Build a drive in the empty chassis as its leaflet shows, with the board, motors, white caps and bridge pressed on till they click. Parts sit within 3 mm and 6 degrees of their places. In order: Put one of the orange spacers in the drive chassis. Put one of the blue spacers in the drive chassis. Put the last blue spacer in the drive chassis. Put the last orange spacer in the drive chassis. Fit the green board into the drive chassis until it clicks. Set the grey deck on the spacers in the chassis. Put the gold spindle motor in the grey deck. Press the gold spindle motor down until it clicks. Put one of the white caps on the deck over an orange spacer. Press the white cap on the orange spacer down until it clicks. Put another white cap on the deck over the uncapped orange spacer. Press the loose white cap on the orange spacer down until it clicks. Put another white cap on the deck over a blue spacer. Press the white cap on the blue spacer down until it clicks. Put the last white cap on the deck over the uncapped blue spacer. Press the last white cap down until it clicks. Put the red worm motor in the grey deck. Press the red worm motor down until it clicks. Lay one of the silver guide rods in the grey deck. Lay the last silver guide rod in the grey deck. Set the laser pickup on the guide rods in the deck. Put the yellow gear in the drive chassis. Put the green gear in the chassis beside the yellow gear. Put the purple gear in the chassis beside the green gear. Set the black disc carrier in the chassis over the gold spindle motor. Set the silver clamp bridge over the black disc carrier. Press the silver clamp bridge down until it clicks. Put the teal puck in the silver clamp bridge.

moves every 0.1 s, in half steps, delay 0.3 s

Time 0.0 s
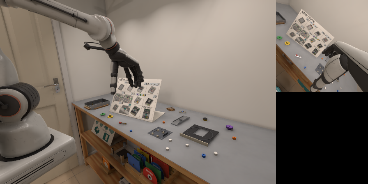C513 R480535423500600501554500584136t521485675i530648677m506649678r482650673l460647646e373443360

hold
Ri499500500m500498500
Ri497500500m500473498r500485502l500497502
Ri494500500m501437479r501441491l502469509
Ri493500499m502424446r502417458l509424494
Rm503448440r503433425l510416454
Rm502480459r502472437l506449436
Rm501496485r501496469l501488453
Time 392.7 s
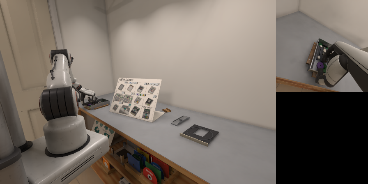C513 R380601564496600507585500552020t524537655i524592657m509563594r486559583l469558576e393495450

R503452495t500498499i500503499m499500507r500500503
R508424492t499492499i499509499l501500502
R514398485t497488509i497513510m500500503r500500503l501500502
R524386475t496487517i497516520r500500503l500500502
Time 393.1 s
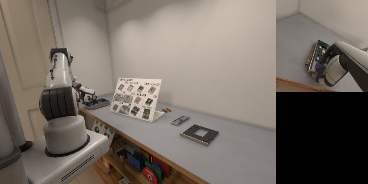C513 R380598564496600508585500552017t524539655i524592657m509562599r486558586l469558579e394493449

R533388465498498500500t499484519i499515518m500500501r500500503l500499502
R543394457t501483512i500512509r500500503
R551398450498498500500t501483505i500515503l501499501
R558408444t500485501i500517501r500499502l501499501
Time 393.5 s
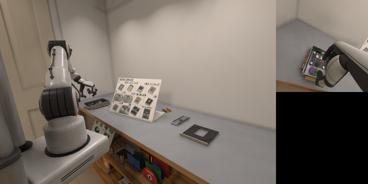C513 R383577561495600508585500552037t521527665i521608669m509562605r486558590l469558582e397482442

R564416437499498498500t501482500i500518500l501499501
R569424432t500484499i500515499l501499501
R572430429498498500500
R577436428498498500500t499496500
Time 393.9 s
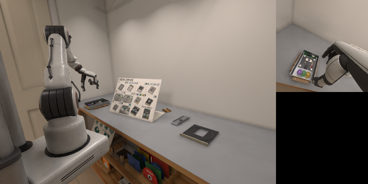C513 R393556551495600508584500554069t522505677i521629679m509562606r486557593l469556584e405467429

R579442426
R582448425497498497500
R584454423
R586460422499498498500
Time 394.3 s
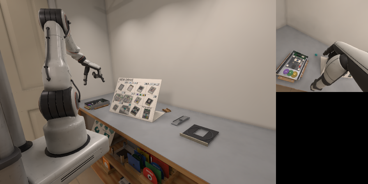C513 R409541537495600508583499555093t521489676i521644678m509562606r486557594l470555585e414456411

R589464420498498500500
R589468420498498500500
R590472423499498498500
R590476423
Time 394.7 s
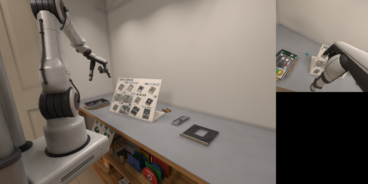C513 R426531521496600508582499557093t521489677i521644678m509562606r486557594l470555585e421450392

R593480421499498498500
R593484421
R595486422499498498500
R594490424
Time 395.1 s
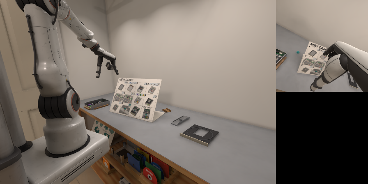C513 R443526506496600508581499558093t521489677i521644678m509562606r486557594l470555585e423449374

R594494426497498497500
R596498426
R596502426499498498500
R598506426
